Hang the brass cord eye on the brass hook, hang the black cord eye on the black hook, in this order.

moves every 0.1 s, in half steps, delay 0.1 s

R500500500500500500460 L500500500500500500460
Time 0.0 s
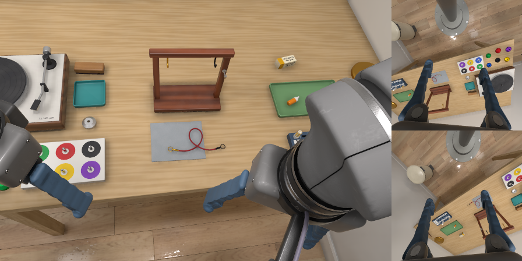C562 R529602269500600500405500533124e599563232 L452604278500600500405500533124e373556299

R500504504500506500460 L503504503500494500460
R499510509500516500460 L507508506499482498460
R500524522499540503500 L516520515499460498500
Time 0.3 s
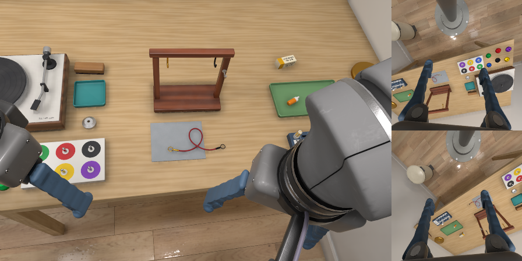C562 R529603270500600500406500535124e598563232 L453604279500600500405500530108e373557299

R498542535498566505500 L526534524499432496460
R498558550496590506460 L537548535498406494460
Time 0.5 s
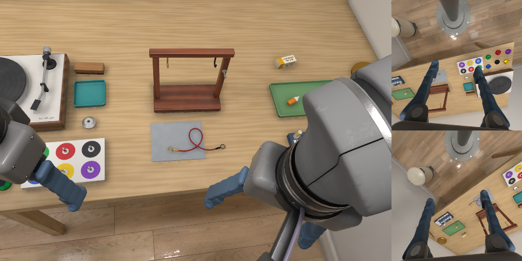C562 R529605272499600499412499548086e598566233 L454607280501600499401501516084e374558300

R497570559494608507460 L544558543495386493460
R495576566492620507460 L546562547495376491460e524576523
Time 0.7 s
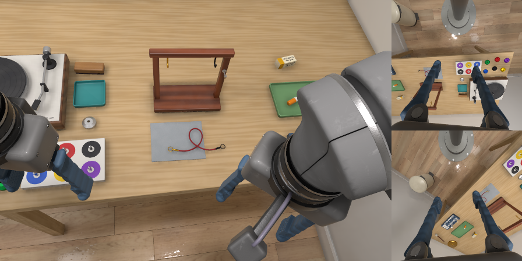C562 R528609275497600498424499564084e598570235 L457610282502600499400502495080e376563301

R496578568491626505460 L548564548493370492460e526582522
R496580570489630506460 L550566547493368492464e529586519
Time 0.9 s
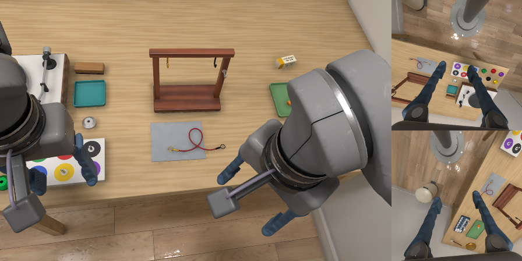C562 R528615280495600497448500586070e597575238 L460614286504600499408503462044e378569303

R496582570487630505460 L550566547491368493500e530586517
R496582570487630505465 L550566547489368493500
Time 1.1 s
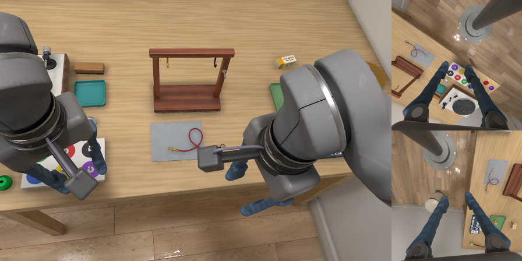C562 R528621286492600496481502598044e596581240 L464620290507600498427504432044e381576305

R496582568484628504500e478582527 L551566549487368494500
R494580569484628502500e476584526 L551566549485366495500
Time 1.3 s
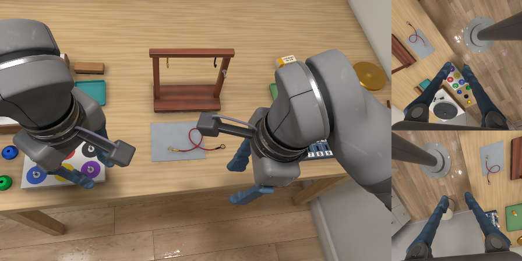C562 R527629293489599495525508597033e595587243 L469626295509600498464501407007e383582306

R496580568481628501500 L551566549485368493500
R496582570481628501500 L548566548483368494500
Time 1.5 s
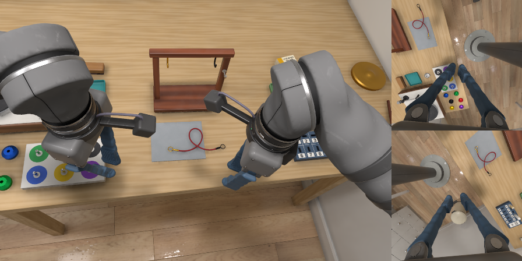C562 R527634297487599494549512587008e593594245 L473630298511599497490498400007e386589306

R496582570478628500500 L548566548483368494500e534594494
R496582570477628500500 L548566548481368494500e537594490
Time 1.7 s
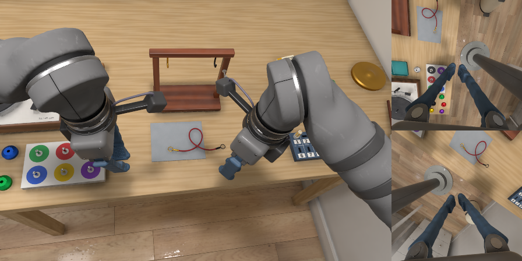C562 R527640302485599493575516564008e590599247 L476635301514599497526493404007e388596306

R496580570474628499500 L551566549479368495500
R496580568474628499500 L551566549477368496500e536574487
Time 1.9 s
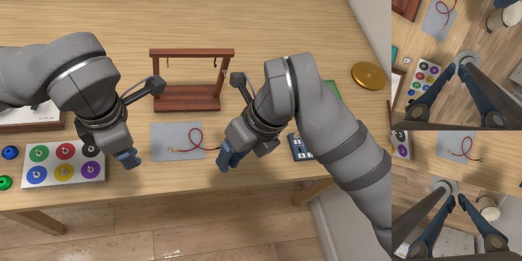C562 R527647308482598492592520533008e587605249 L480640305516599496558488419007e391603305

R494580569471626498500 L551566549475368497500e533556490
R494582569471626496500e450558525 L551566549475370497500e531542491
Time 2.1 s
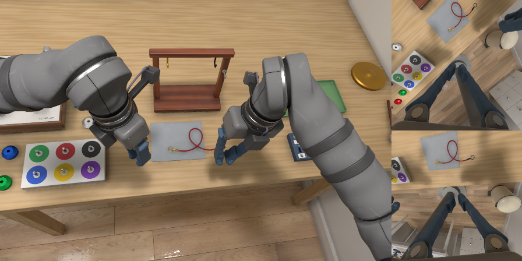C562 R526653313479597491598521498008e583611251 L484645309518598496582482446007e394608304

R495582570468626495500e447550529 L550566547473370497500e531540491
R496580568468624495500e449536528 L550566547471370498500e532538488
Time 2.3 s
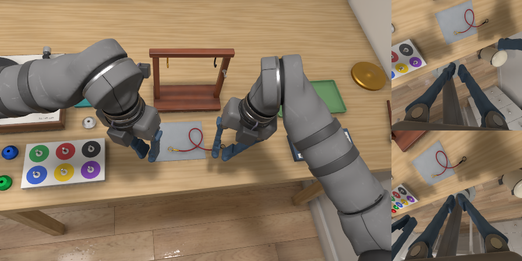C562 R526659318477597490592518464008e579615254 L488651313520598496596479479007e397611303

R497578565468618495500e447534529 L550566547471370496500e533534490
R498576556471602496500e454524526 L551566549469370497500e536538487
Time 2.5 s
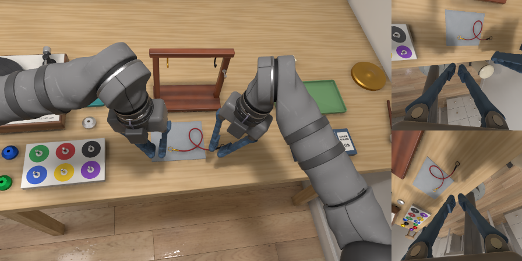C562 R526666324474596489574512434008e575617256 L492656316522597495597479515007e400614302

R498572546477582496500e458522520 L550566547467372498500e537536486
R498560533484556497500 L548564548466374496500e540532487
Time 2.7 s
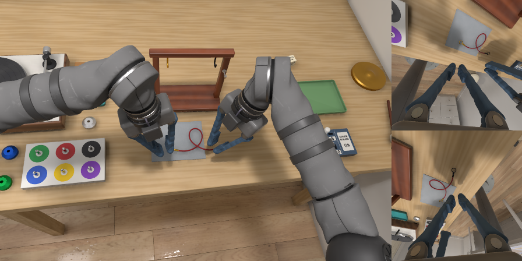C562 R525672328472595488553505416008e571619258 L496661320524597495585481549007e403617301

R499546520493532498500 L547564546467378498500e539530485
R499532509497516499500 L542562542469392497500e536524487
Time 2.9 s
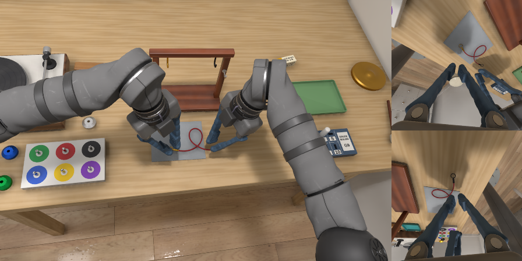C562 R525677331471595488540501408008e569621259 L500666324527596494563487576007e406619300

L534562534476412498500e531526486
L524556523482438498500
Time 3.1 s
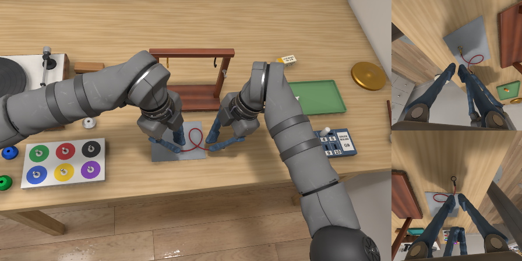C562 R525679331471595489536500407008e568622259 L504673328529596494533496594007e409621299

L514546514491464499500
R501500502 L508532505
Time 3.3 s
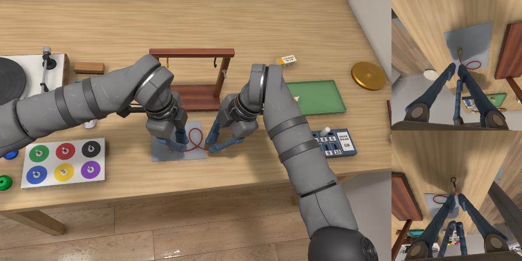C562 R525680331471595489536500407008e568622259 L505676329530595494522499598007e411623298

hold
L501508502
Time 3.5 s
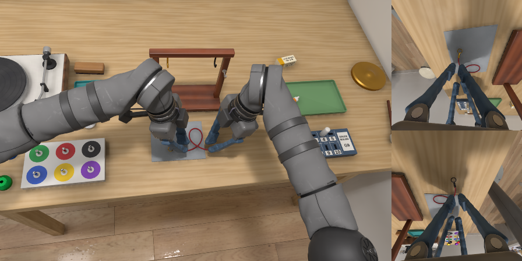C562 R525680331471595489536500407008e568622259 L506678329530595494518500598007e411624298

R500500500
hold
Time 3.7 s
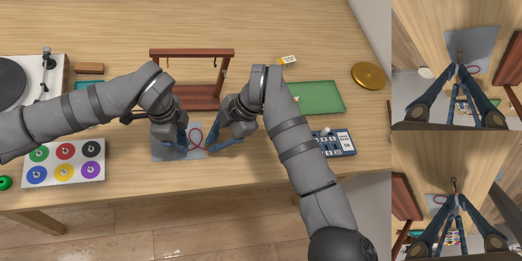C562 R525680332471595489536500407008e568622259 L506679330530595495518500598007e411624297

hold
hold
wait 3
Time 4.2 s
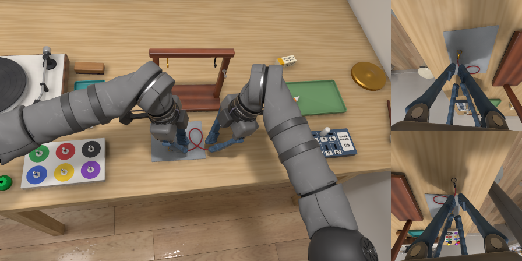C562 R525680332471595489536500407008e568622259 L506679330530595495518500598007e411624297

R503510501 L502510499500498500500
R503520501 L503520501500496500500
R503532503 L503532501500494500500
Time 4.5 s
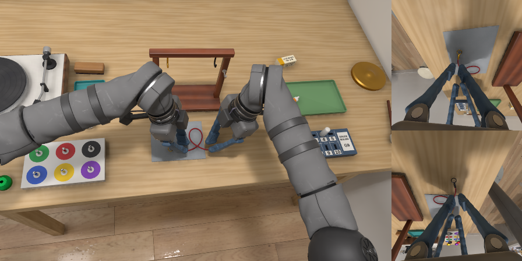C562 R526681332471595489536500407008e568622259 L506681330530595495516500599007e411625297

R503536503 L503536501
R503534501 L503534501
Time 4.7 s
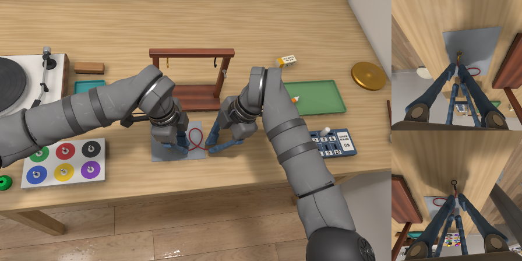C562 R526684332471595489536500407008e567623259 L506683330530595495515500599007e411626296

R502530499 L503528501
R502522499 L500522500
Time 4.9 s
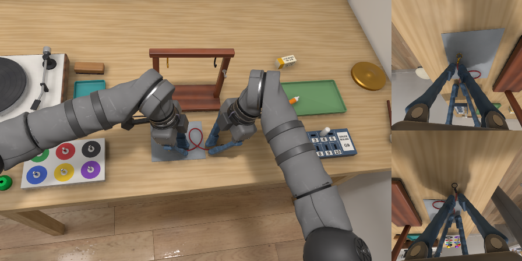C562 R526686332471595489536500407008e567624259 L506685330530595496515500599007e412628296

R500514500 L500516500
hold
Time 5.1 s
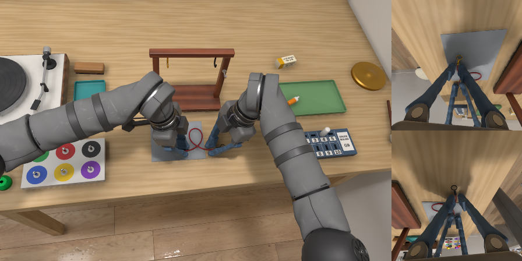C562 R526687332471595489536500407008e566625258 L506686330530595496515500599007e412628295

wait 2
R500508500500500500495 L500508500500500500495
hold
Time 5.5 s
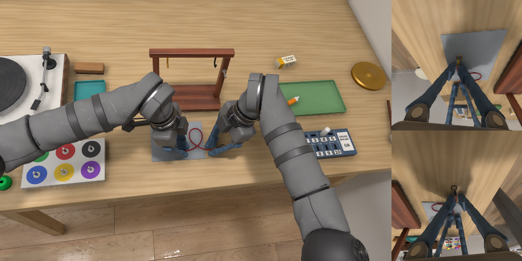C562 R526687332471595489536500407008e566625258 L506686330530595496515500599007e412628295

hold
R501510502 L500510500
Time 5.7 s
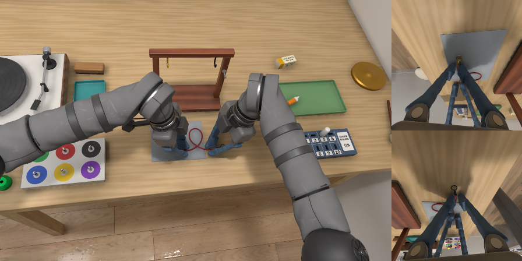C562 R526687332471595489536500407000e566625258 L507686330531595496515499599000e412628295

hold
hold
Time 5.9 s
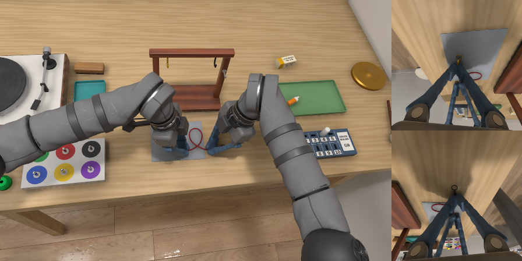C562 R526687332471595489536500407000e566625258 L507686330531595496515499599000e412628295

hold
hold
